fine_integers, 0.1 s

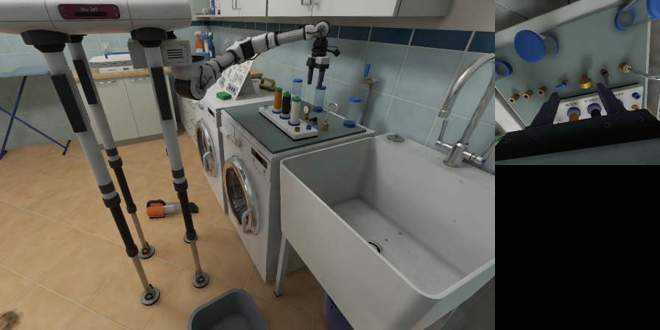R 808 -67 1030, -3 0 -100, -3 -100 0, 70. Base. Camera 78 -1023 1307, 31 78 -53, 93 -38 -1
80822,-6652,103015,31391,-419,-412,6995,0,0,0

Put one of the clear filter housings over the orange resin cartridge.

85177,-3912,102977,31441,-418,86,6995,-7,1,0
